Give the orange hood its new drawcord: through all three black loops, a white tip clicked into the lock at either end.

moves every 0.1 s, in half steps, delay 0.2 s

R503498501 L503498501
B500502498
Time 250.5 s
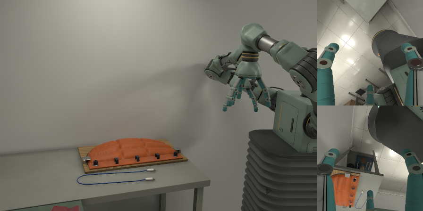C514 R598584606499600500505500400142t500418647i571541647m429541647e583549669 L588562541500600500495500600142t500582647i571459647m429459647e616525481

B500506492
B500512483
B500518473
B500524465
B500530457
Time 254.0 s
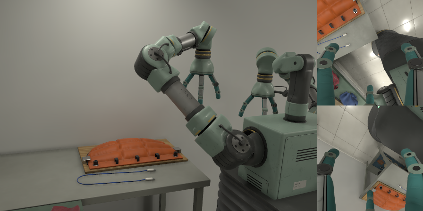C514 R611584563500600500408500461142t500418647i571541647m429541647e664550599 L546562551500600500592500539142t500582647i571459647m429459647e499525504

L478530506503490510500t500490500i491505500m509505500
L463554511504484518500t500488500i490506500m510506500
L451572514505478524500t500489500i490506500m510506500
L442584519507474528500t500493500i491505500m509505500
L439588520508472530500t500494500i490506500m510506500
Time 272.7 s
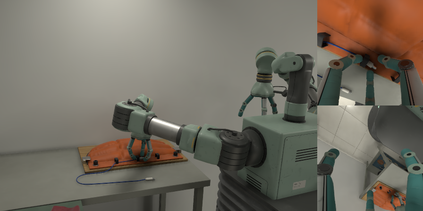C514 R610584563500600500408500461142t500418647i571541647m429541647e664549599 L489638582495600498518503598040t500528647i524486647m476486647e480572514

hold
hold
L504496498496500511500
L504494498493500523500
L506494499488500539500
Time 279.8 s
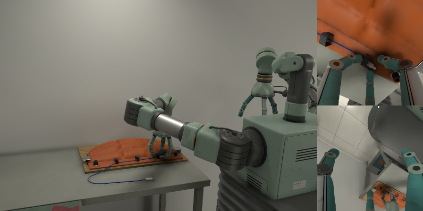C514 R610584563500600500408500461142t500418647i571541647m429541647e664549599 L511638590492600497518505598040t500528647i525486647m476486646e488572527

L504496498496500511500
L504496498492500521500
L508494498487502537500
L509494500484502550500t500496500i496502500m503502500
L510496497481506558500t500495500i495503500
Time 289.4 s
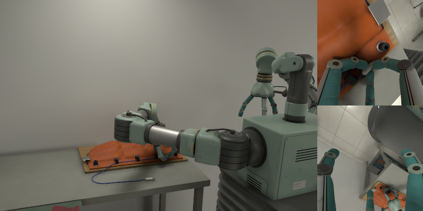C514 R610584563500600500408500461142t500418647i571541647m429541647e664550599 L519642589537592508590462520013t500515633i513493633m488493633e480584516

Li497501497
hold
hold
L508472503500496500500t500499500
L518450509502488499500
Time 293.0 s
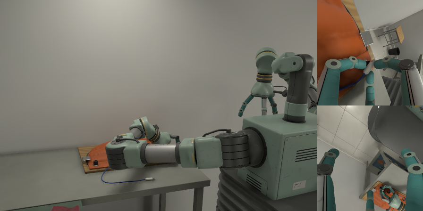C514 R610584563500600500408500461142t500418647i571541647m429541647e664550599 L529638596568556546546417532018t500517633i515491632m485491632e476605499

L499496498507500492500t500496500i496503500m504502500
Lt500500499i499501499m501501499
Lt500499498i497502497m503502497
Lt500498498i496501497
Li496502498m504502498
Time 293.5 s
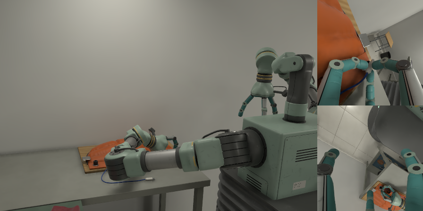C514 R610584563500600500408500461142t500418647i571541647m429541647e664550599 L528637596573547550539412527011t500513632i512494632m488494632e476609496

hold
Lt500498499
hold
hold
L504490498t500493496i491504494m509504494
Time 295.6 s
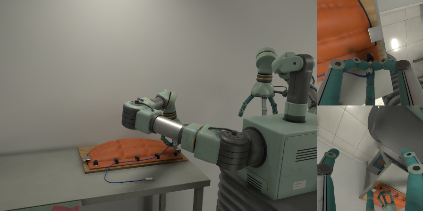C514 R610584563500600500408500461142t500418647i571541647m429541647e664550599 L527632595517598512580479556007t500511632i510495631m490495631e486574525

hold
hold
hold
L504500498
L504504498t500483485m522511480
L504508500498500501500
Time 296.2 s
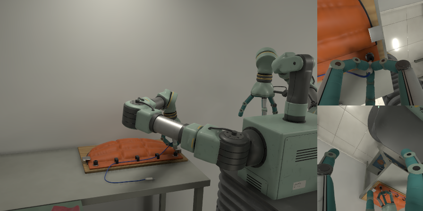C514 R610584563500600500408500461142t500418647i571541647m429541647e664550599 L527632595517598512580479556007t500511632i510495631m490495631e486574525

L505510502
L507510501495500507500
L507508501491500513500
L508504503484500523500
L509500505480500527500
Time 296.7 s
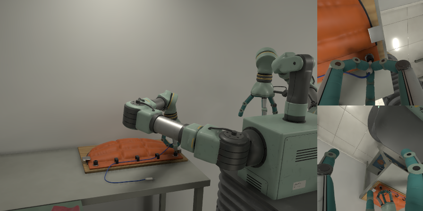C514 R610584563500600500408500461142t500418647i571541647m429541647e664550599 L528634596516598511581481556007t500511632i510495631m490495631e488574527

L509500505477500531500
L509502505477500531500
L507504501484500523500
L504508500
L502508499
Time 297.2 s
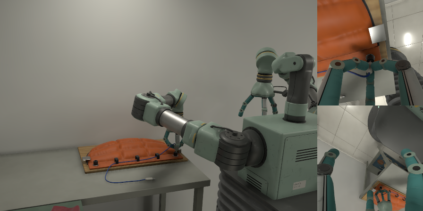C514 R610584563500600500408500461142t500418647i571541647m429541647e664549599 L529634596498600497582503557007t500510632i510494631m490495631e498567537

L501510497
hold
hold
hold
L501506497t500482483i476513476m524512477
L501510497t500480482i474514474m526513475
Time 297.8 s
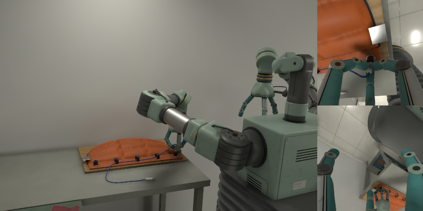C514 R610584563500600500408500461142t500418647i571541647m429541647e664550599 L529635597493600495582508557007t500510631i510494631m490495631e499567538

L501516497t500480481i474514473m526513474
L501522497
L501526497
L501530497m526514474
L499534498t500481483i474515473m526515473
L501532497
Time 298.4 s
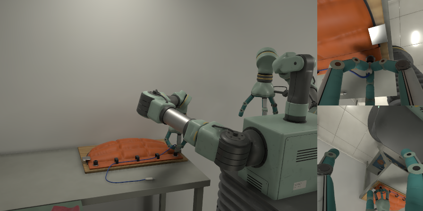C514 R611584563500600500408500461142t500418647i571541647m429541647e664550599 L529637597493600495582508557007t500510631i511494631m490494631e499569538

L499536498
L498538496
hold
L498536496
hold
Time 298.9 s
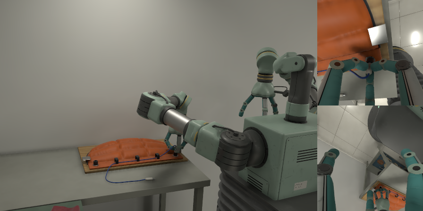C514 R611583562500600501408500461142t500418647i571541647m429541647e664550599 L529637597493600496582508557007t500510630i511493630m490493630e499569538

hold
L501516497
L501500497
L501494497
L502494499
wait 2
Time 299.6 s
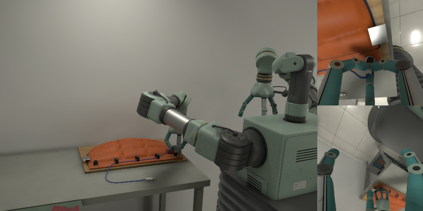C514 R610584563500600500408500461142t500418647i571541647m429541647e664550599 L529637597494600495582508557007t500510631i511494631m490494631e499568538

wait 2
L502500499t500482484i475514474m525514474
L501502497t500487490i481511484m518511484
Lt500495497i493504496m507504496
L501504497t500501500i500500501m500500501
Lt500502500i502499500m498499500
Lt500504500i503498500m497498500
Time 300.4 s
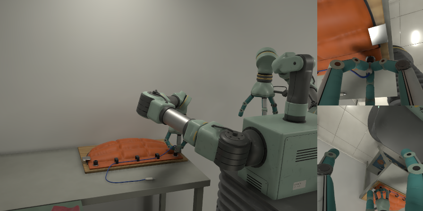C514 R610583563500600500408500461142t500418647i571541647m429541647e664549599 L529637597494600495582508557007t500510631i511494631m490494631e499568538

Lt500504500i503498500m497498500
Lt500509500i507496500m493496500
Lt500507501i505497501m495497501
hold
hold
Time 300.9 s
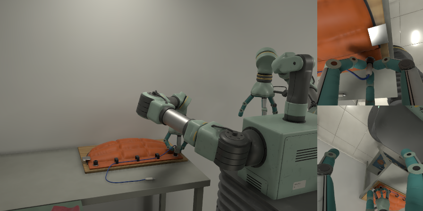C514 R610584563500600500408500461142t500418647i571541647m429541647e664550599 L529638596494600495582508557023t500519632i517490632m483490632e499569538

L502492499
L502474499
L502454499
L501436497
L501432497
L501448497
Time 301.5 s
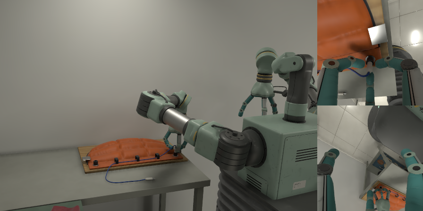C514 R610584563500600500408500461142t500418647i571541647m429541647e664549599 L529634597494600495582508557026t500521632i518490632m482490632e500566538

hold
L501486497
hold
hold
hold
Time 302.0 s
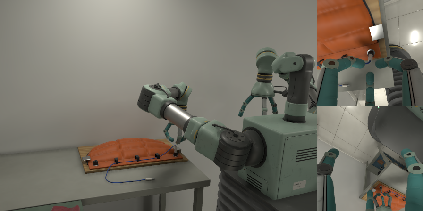C514 R610584563500600500408500461142t500418647i571541647m429541647e664550599 L529626597494600495582508557026t500521632i518490632m482490632e500561537

L489498477502504495500t500499500
L474500455505508491500i499500500
L454502422507514483500
L440504398509520478500
L430506383510524475500
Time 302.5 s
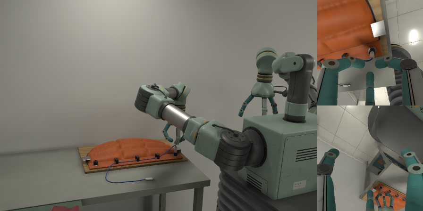C514 R611584563500600500408500461142t500418647i571541647m429541647e664550599 L526627592497600497584504554025t500520632i518490632m482490632e494562531

L427506375511524472500
L426506374511524472500
L427506375511524472500
L429504374511526472500
L430506376512526474500
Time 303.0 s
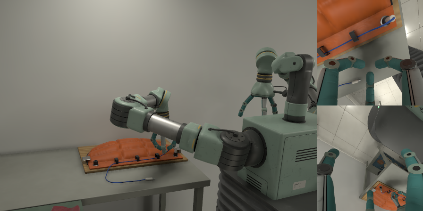C514 R610584563500600500408500461142t500418647i571541647m429541647e664550599 L513628569515599503590485540024t500520632i517490632m482490632e476569502

L431512380512524474500
L435520387511522477500
L445534404508518480500
L457544423506514484500
L470544446504510489500
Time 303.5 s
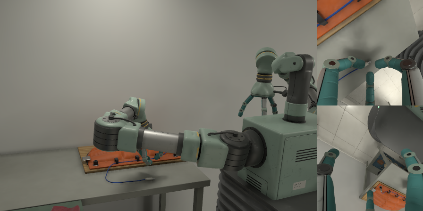C514 R610583563500600500408500461142t500418647i571541647m429541647e664550599 L499631547532594508591467523024t500520632i517490632m482490632e470577472

L479538461
L489522477501504497500
hold
L500502496
hold
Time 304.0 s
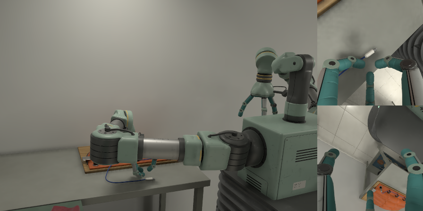C514 R610584563500600500408500461142t500418647i571541647m429541647e664550599 L495638539537592508591462518024t500520632i517490632m482490632e470581464

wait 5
L503496501
hold
hold
L519508511
L532522520500498500500
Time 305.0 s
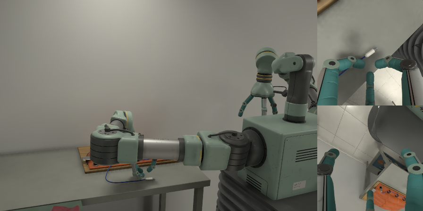C514 R610584563500600500408500461142t500418647i571541647m429541647e664550599 L495638539537592507591462518024t500520632i517490632m482490632e470581464

L539532526
L533536522
L522532514500498500500
L513528505
L507518501
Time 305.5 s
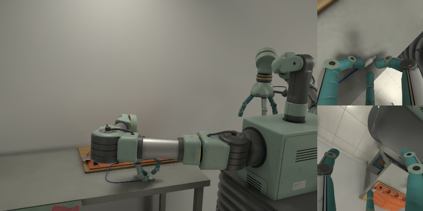C514 R610584563500600500408500461142t500418647i571541647m429541647e664550599 L500644543537592507590462519024t500520632i517490632m482490632e470582469

hold
hold
Lt500496500i497502500m503502500
Li496503500m504502500
Lt500496500
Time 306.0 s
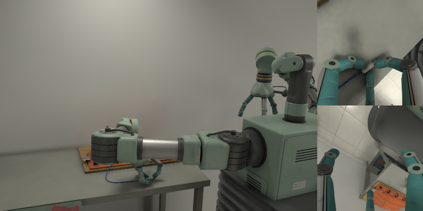C514 R610584563500600500408500461142t500418647i571541647m429541647e664550599 L501647543537592508590462520023t500519632i517490632m483490632e470583469

Lt500496500i496503500m504502500
Lt500496500i496502500m504502500
Li496502500m504502500
Lt500501500i500499500m502501500
Lt500500499i497501498m502501498
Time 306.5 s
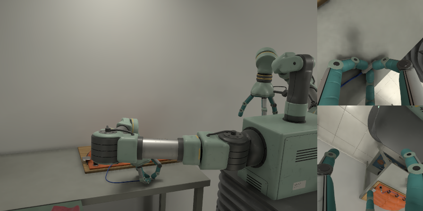C514 R610584563500600500408500461142t500418647i571541647m429541647e664550599 L501647543537592508590462520011t500513632i512493633m488493633e470583469

Lt500499499i496502497m503502497
Lt500498499
hold
hold
L496484500
L485468501
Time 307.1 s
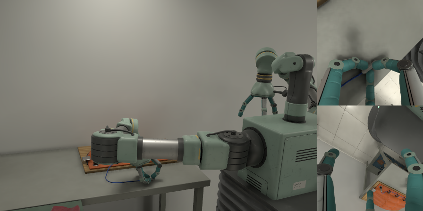C514 R610584563500600500408500461142t500418647i571541647m429541647e664550599 L501647543537592508590462520012t500514632i512494633m488493632e470583469

L472446502e501478497
L461434501500496500500
L439436503502486499500
L415446503502472499500
L392466505502458499500m504500498
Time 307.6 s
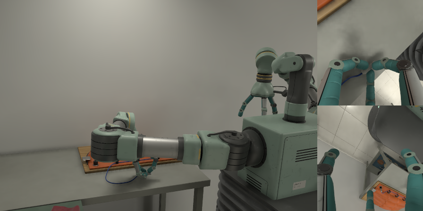C514 R610584563500600500408500461142t500418647i571541647m429541647e664550599 L495638544537592509590462521011t500513632i512494632m488494632e470580468

L375480507501446497500
L367492508501440497500i496501498
L364496508501436497500
L363498506502436499500i496500498
L364498508502436499500
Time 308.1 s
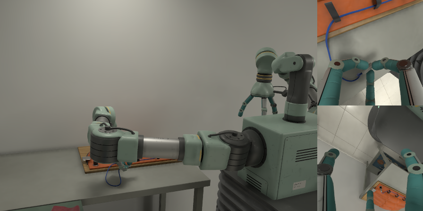C514 R610584563500600500408500461142t500418647i571541647m429541647e664550599 L471634546534591522577460549011t500513632i512494632m488494632e470580465

L365498514503436501500
L375498527503440501500
L405500543502450499500e498496561
L439502558500462500500e501492571
L472502571500474500500
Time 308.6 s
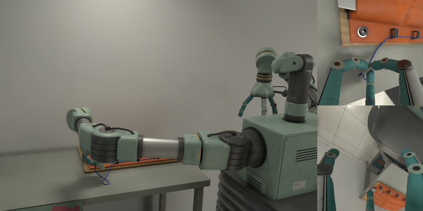C514 R610584563500600500408500461142t500418647i571541647m429541647e664550599 L445635550524591535550458575011t500513632i512494632m488493632e470581470

L492502575501482502500
L501500566501488502500
L503500552501490502500
L502498532
hold
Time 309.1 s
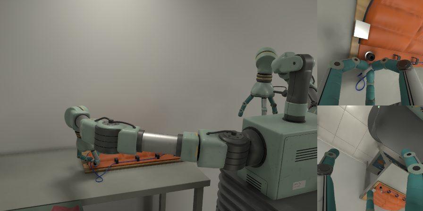C514 R610584563500600500408500461142t500418647i571541647m429541647e664550599 L442636563519591538540458582011t500513632i512494632m488493632e470580482

hold
hold
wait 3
L504500498502502499500
L504504498
L504506500504504498500
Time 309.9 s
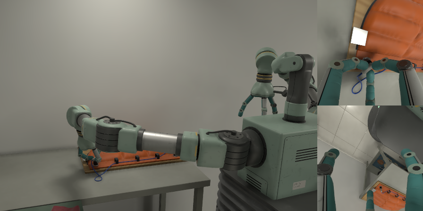C514 R610584563500600500408500461142t500418647i571541647m429541647e664550599 L442636565518591538539458582011t500513632i512494632m488493632e470580484

L504506500504504498500i497500498m503500499
Lt500500499i499500500m501500500
Lt500501500i501500500m499500500
Lt500503500i502499500m498499500
Lt500504500i503498500m497498500
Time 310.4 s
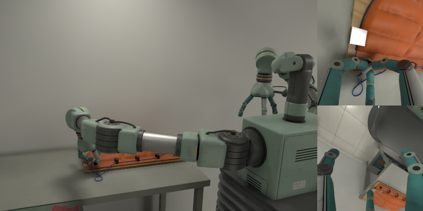C514 R610584563500600500408500461142t500418647i571541647m429541647e664550599 L442637565520590539540456580011t500513631i512494632m487493632e470581484

Lt500503500
Li502498500
Lt500501501
L504496498502500499500t500501501i501499500
L502496499509500496500
L501498497518498491500
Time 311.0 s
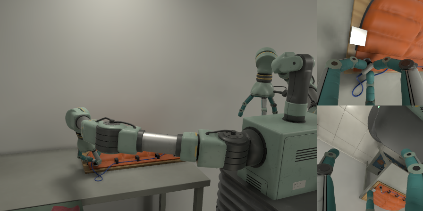C514 R610584563500600500408500461142t500418647i571541647m429541647e664550599 L442637565520590539540456580019t500517632i515491632m485492632e470581484

L500498496531498485500
L502498495541496480500
L501498493549498477500
L501498493552498475500
L498500492553498477500
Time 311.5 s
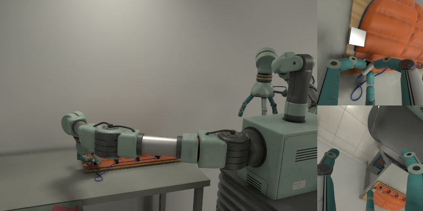C514 R610584563500600500408500461142t500418647i571541647m429541647e664550599 L442637566527580553535441572019t500517632i515491632m485492632e470586477

L497500490551498478500
L496500491544498481500
L498498492535498485500t500496500i497502500m504502500
L500498496523498489500t500495500i496502500
L501496497513500494500i496502500m504502500
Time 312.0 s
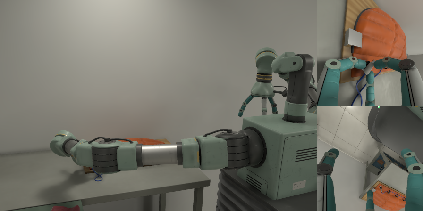C514 R610584563500600500408500461142t500418647i571541647m429541647e664550599 L442637565536554576523416549019t500517632i515491632m485492632e470594471

L502496499t500496500i496502500m504502500
Lt500496500i500500499m501500500
Lt500501500i499501499
L504498500t500499498i496502497m504502497
Lt500499498i495503497m505503497
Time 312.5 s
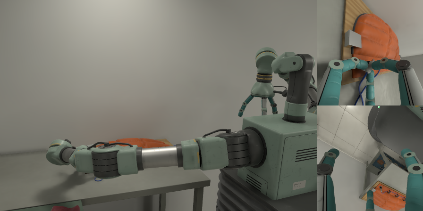C514 R610584563500600500408500461142t500418647i571541647m429541647e664550599 L441637565538547580520412542011t500512633i513493633m488493633e470595471

hold
Lt500498499m504502498
Li497501498
hold
hold
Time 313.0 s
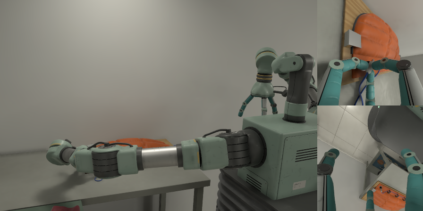C514 R610584563500600500408500461142t500418647i571541647m429541647e664550599 L441637565538547580520412542010t500513632i512494632m489494632e470595471

L504488498t500493496i491505494m509505494
L504480498496500502500t500487491i483509487m517509486
L504470498486500507500t500482486i477513479m523513478
L504466498471500514500
L504466498455500522500
L504472498440500529500
L502476499433500532500
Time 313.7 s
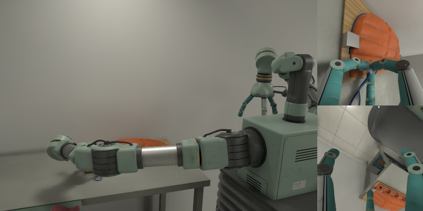C514 R610584563500600500408500461142t500418647i571541647m429541647e664550599 L442634565536555575523416549007t500511632i511495631m490495631e470591471

L500480500431500535500
L501484502429500536500
L502488504431498535500
L502490504440498531500
L501492502452498525500
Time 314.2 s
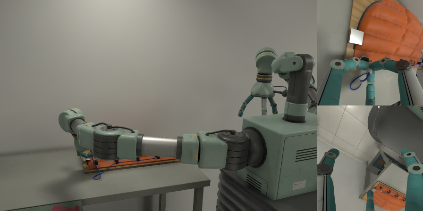C514 R610584563500600500408500461142t500418647i571541647m429541647e664550599 L441632564522587543538452579007t500511632i511495631m490495631e470580482

L502494499470500516500
Lt500486488i481510484m519509484
Lt500488490i484508487m517508487
L504496498498500501500
hold
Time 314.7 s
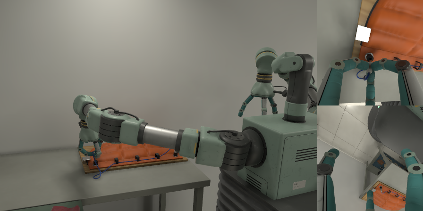C514 R610584563500600500408500461142t500418647i571541647m429541647e664550599 L441631564509598519542479588007t500511632i511495631m490495631e472575491

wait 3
L504498498
hold
hold
L504500500
L505502502
L505506502
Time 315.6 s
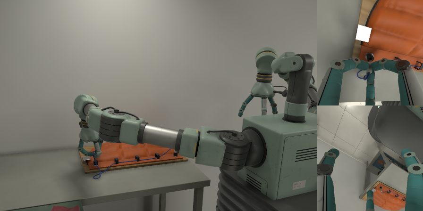C514 R610584563500600500408500461142t500418647i571541647m429541647e664550599 L441632564509598519542479588007t500511632i511495631m490495632e472575491

L506508504496500502500
L506508504491500504500
L507506505482500509500
L507504505473500513500
L508500507466500516500
